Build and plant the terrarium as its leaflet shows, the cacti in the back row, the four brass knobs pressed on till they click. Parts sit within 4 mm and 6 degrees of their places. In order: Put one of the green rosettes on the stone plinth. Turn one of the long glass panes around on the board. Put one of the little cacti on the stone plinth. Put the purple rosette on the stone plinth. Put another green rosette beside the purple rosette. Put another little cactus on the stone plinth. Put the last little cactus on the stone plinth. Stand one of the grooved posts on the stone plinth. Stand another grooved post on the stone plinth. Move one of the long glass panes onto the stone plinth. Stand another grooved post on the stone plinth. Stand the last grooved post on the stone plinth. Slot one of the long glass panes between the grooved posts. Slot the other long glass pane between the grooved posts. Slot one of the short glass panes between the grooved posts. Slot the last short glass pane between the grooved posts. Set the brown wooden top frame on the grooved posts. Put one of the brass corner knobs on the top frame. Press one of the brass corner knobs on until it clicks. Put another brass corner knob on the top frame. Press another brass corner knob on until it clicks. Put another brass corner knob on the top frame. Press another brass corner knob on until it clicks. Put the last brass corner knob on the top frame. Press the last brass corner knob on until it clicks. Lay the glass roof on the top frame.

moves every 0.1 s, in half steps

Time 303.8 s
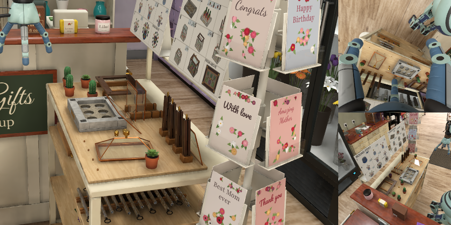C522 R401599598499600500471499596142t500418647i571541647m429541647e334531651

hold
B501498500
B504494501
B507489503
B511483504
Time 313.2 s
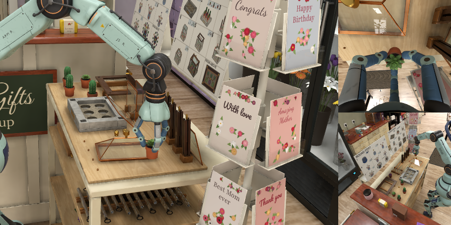C522 R499662593500600500597500477037t500473646i523513646m476513646e424562610

R476418530500514500500
R458434554500524500500
R448452568500532500500
R442468577501536501500
R441476579501536501500
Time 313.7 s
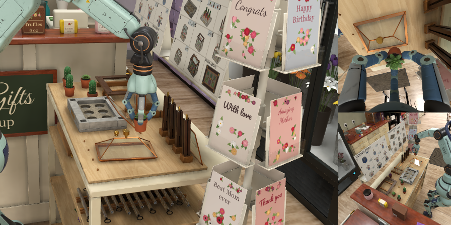C522 R486648609501600500588499452037t500473646i523513646m476513646e410548618

R440478577501536501500
R440484577501536501500
R438490579501538501500m517492493
R440498577501538501500
R440504577501536501500
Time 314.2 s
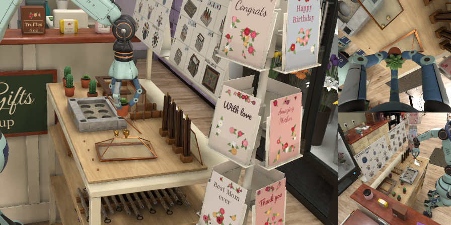C522 R470645630501600499566499425037t500473646i523513646m476513646e396539626

R440510577501536501500
R440518577501536501500
R440526577501536501500
R440530577501536501500
R440534577503536503500
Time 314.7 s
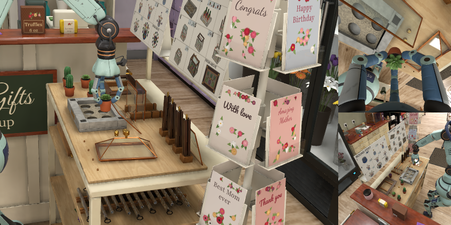C522 R453652651500600499538499407037t500473646i523513646m476513646e388536631

R440536577504536501500
R444538573503534500500
R449538567501532501500
R467536543501522501500
R484532521501510501500
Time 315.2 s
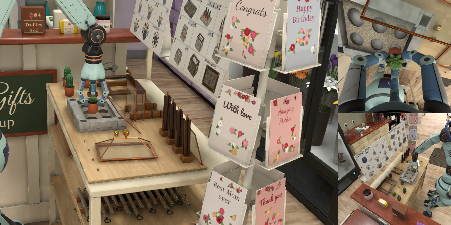C522 R441662667500600500512500401037t500473646i523513646m476513646e388537637

R495518506
R499506499
hold
R500500500
hold
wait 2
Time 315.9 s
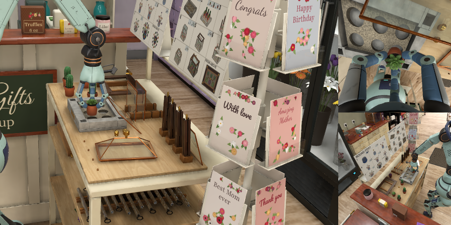C522 R440663667500600500512500401037t500473646i523513646m476513646e389538638

R502514494
R504528490
R501532493t500513495i485492494
R500526497
R500516500
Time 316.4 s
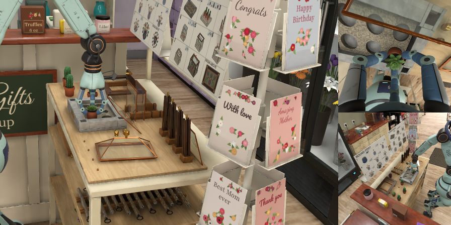C522 R441669666499600500512500401037t500473646i523513646m476513646e393540639

hold
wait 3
Rt500506498i492496497m509496497
Rt500499500i499500500m501500500
Rt500498500i502501500m498501500
Rt500496500i503502500m497502500
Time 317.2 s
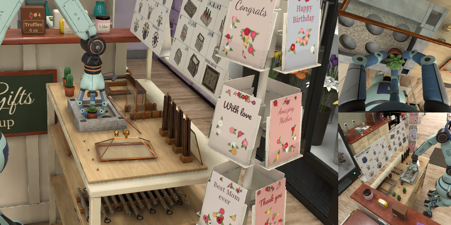C522 R441670666500600500512500401041t500471646i525514647m475514647e393540639

Rt500494500i505503500m494503500
Ri505503500m495503500
Rm497502500
hold
hold
hold
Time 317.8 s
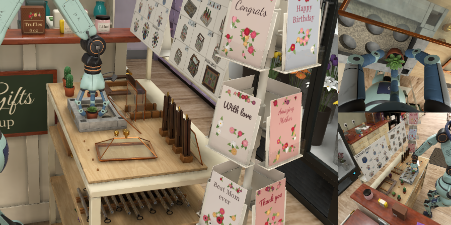C522 R441670666500600500512500401053t500466646i530518646m470517647e393540639

R500482500
R500464500501502499500
R501456496504508493500
R504458490508516488500
R516462490512520484500
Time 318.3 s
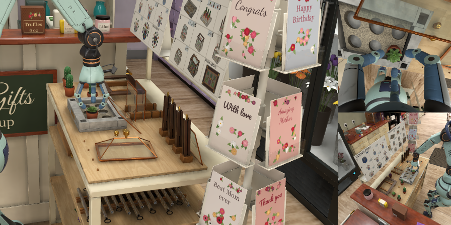C522 R441662665505600503506503400053t500466646i530518646m470517647e386536635

R531468495513524482500
R550474504513522482500
R564476512510520482500
R559482512506516487500
R540488509505510491500
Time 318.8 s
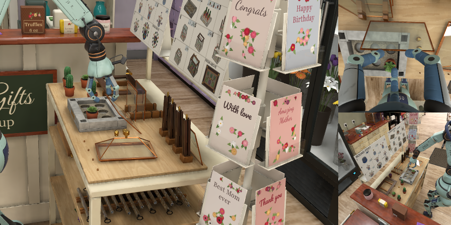C522 R455655667521597511488513402053t500466646i530518646m470517647e384535633

R517494505
R504498501
hold
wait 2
Rt500510500i490494500m509495500
Rt500505499i493496498m508496498
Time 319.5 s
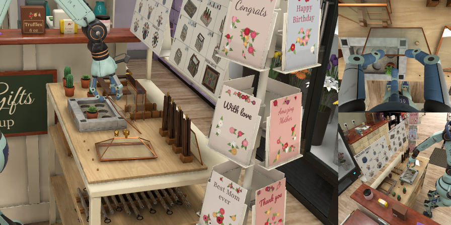C522 R457654667523597512487515402049t500468646i529517647m471516647e385535633

Rt500503500i497498500m503498500
Rt500504500i497498500m504498500
Rt500503501
Rt500504500i497498500
Rt500508497i490494496m510494496
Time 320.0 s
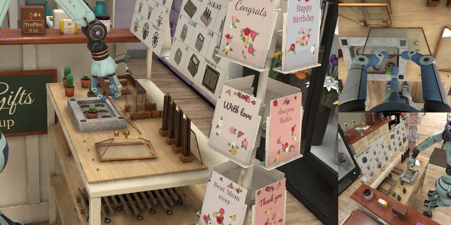C522 R457654667523597512487515402034t500475647i522513646m479512646e385535633

Rt500501500i499500500m501500500
Rt500506498i493496497m508496497
Rt500497502i504502502m496502502
hold
hold
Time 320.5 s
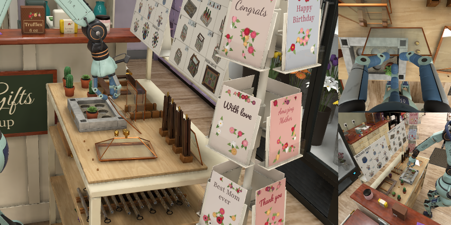C522 R457654667523597512487515402027t500477646i519511646m482511646e385535633

R506516500499500499500
R514530499
R520536502
R524532506
R526518510499500499500
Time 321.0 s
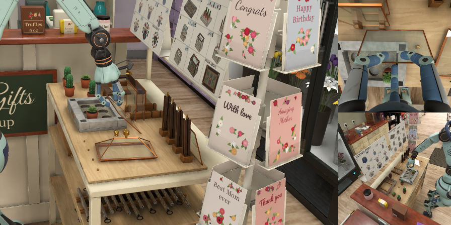C522 R461661668523597511487514402031t500476647i521512646m480512647e391538636

R529504512
R536484516
R544470517499500501500
R539470516
R529480512499500501500
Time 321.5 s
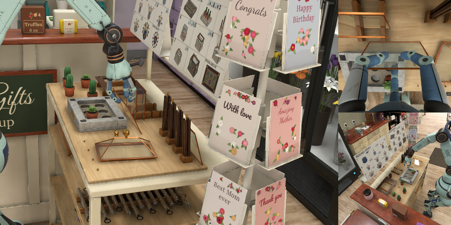C522 R471656672523597509487513402032t500476647i521512646m479512647e396541638

R515490508
hold
hold
hold
hold
Rt500510501i493496501
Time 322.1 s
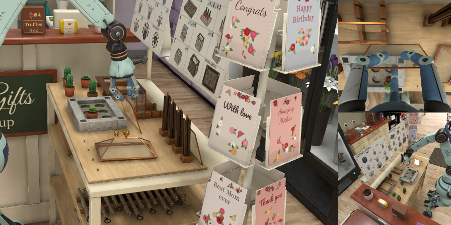C522 R473655673522597509487512402032t500477647i521512646m479512647e396541638

hold
Rt500512499
Ri492496499
hold
hold
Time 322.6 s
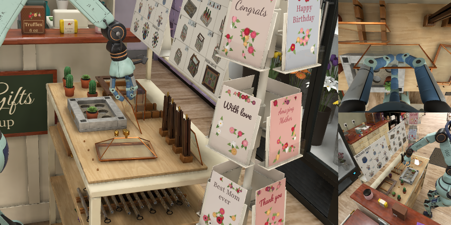C522 R473655673523597509487512402014t500490647i510506647m479512647e396541638

hold
Ri499499500
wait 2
Rm507496501
hold
Rm507497501
Rm507497500
